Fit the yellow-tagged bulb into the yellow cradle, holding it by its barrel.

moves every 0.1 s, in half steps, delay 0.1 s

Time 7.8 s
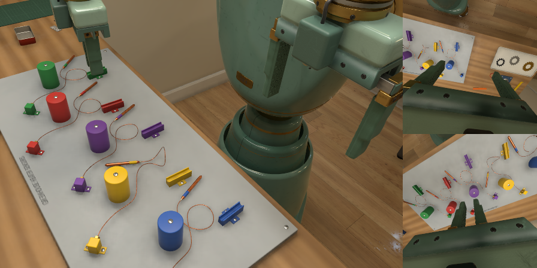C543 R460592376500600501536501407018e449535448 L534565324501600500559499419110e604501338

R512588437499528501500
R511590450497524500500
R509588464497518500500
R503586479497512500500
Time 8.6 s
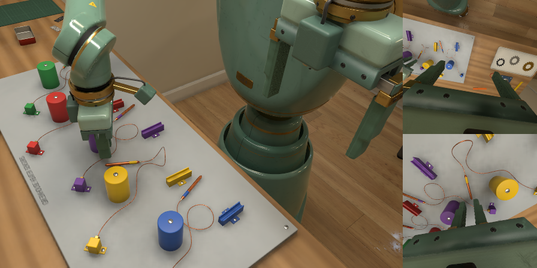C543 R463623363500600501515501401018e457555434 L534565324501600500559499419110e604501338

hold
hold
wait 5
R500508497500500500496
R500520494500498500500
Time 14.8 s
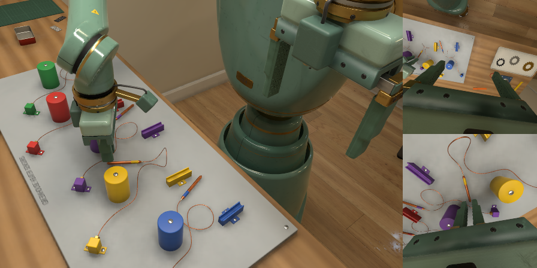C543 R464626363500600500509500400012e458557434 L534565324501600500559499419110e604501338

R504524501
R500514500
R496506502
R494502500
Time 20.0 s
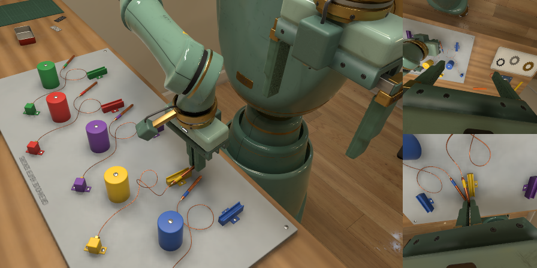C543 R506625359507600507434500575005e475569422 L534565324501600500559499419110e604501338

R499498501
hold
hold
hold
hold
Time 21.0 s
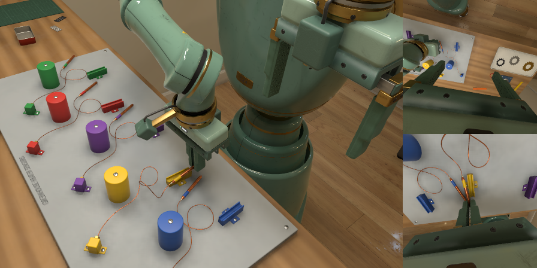C543 R505625358508599507439500579005e475569423 L534565324501600500559500419110e604501338

R481502491493528510500
R483502489491522516500
R486504492491516516500
R500504503496502507500e499508504
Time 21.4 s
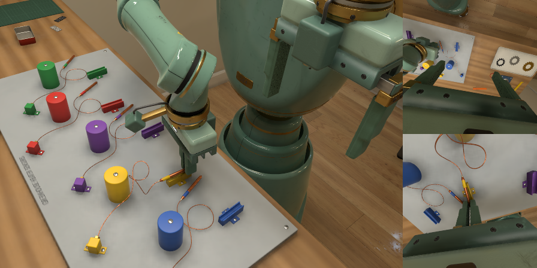C543 R501626356501600501454500589005e474569424 L534565324501600500559500419110e604501338

R513502515501488499500
R522500520505480494500
R522502520505482494500
R515510514499488501500
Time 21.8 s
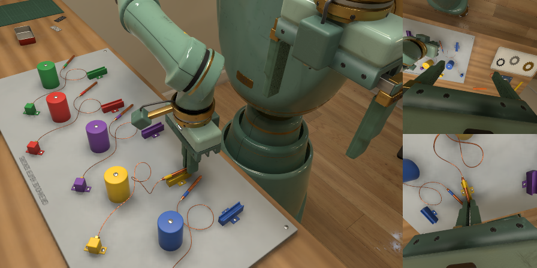C543 R504626359502600502447499585005e473571424 L534565324501600500559500419110e604501338

R506516505495496506500
R501510501495500506500
R500502500497500503512
hold
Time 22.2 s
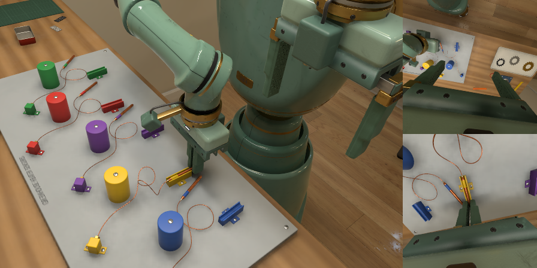C543 R505629360498600499444500583005e473572425 L534565324501600500559500419110e604501338

hold
hold
hold
hold
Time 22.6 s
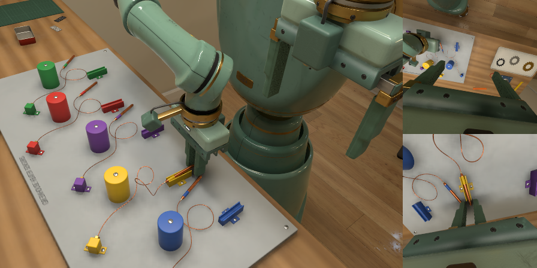C543 R505629360498600499444500583017e473572425 L534565324501600500559500419110e604501338

R501500501500500500492
hold
hold
hold
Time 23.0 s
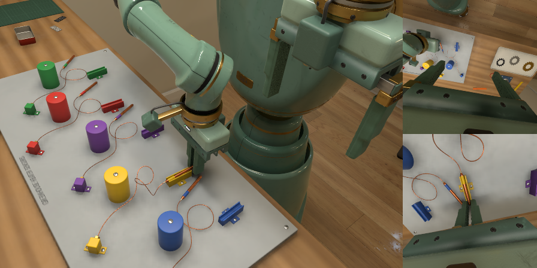C543 R505629360498600499444500583007e473572425 L534565324501600500559500419110e604501338

R499498501
hold
hold
hold
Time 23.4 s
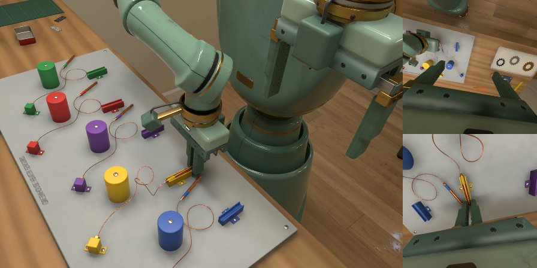C543 R505629360498600499444500583007e472572425 L534565324501600500559499419110e604501338

R500500500500500500510
hold
R501498501
R501498501
hold
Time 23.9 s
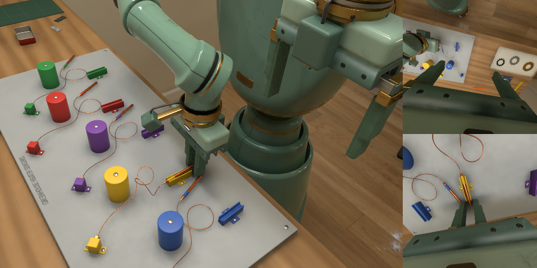C543 R505629360498600499444500583017e472572425 L534565324501600500559499419110e604501338

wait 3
R503484503
R504466504
R502448510
R498436517501500499523
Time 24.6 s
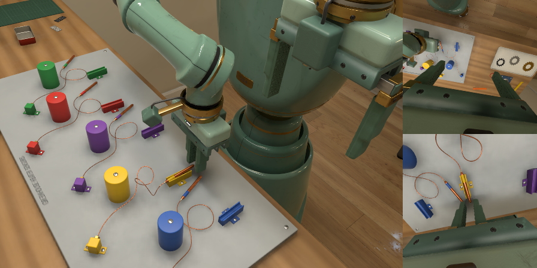C543 R505624361498600499444500583017e471568425 L534565324501600500559500419110e604501338

R486432533
R479436546
R479452543501500499500
R486468530
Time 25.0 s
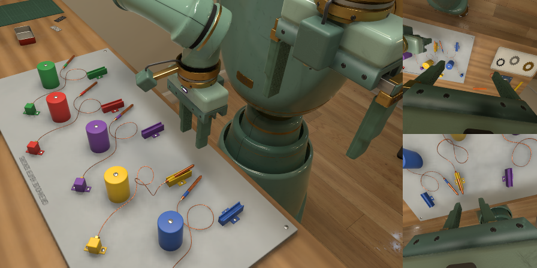C543 R502610368499600499444500583040e463561430 L534565324501600500559500419110e604501338

R492486514
R499496504503500500500e499504501
hold
hold
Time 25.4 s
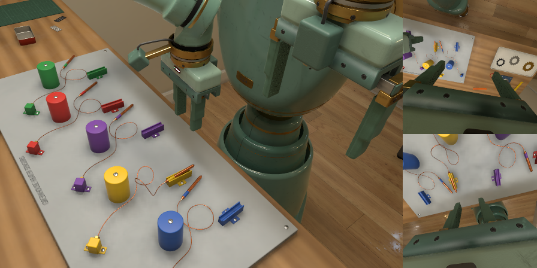C543 R501608371500600500444500583040e461561431 L534565324501600500559500419110e604501338

hold
R504506493500500500474
R506516484500498500500
R513532468500496500500
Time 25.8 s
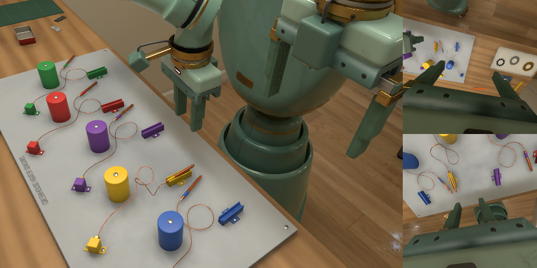C543 R501609370500600500444500583020e463561430 L534565324501600500559499419110e604501338

R517544458500496500500
R517554461500496500500
R512554473
R505552486497498500500
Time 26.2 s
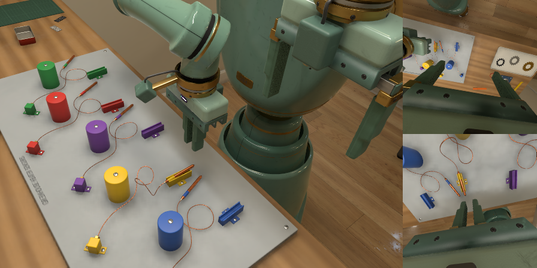C543 R504619362500600501442499581014e471566425 L534565324501600500559499419110e604501338

R503546494
R500532500
R501518501
R501508501
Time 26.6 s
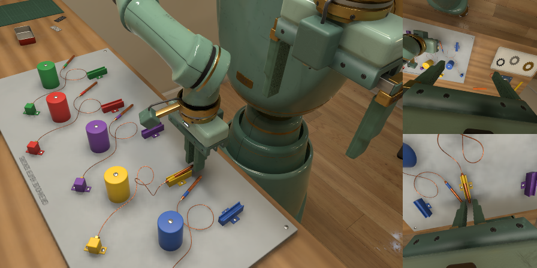C543 R504627360500600500441500581014e472571425 L534565324501600500559499419110e604501338

hold
hold
hold
R500498500500500500486
hold
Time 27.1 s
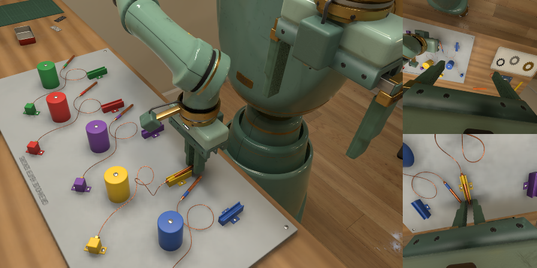C543 R505628360500600500441500581014e472571425 L534565324501600500559500419110e604501338

hold
hold
R501498501496504507500
R503498500489514517500
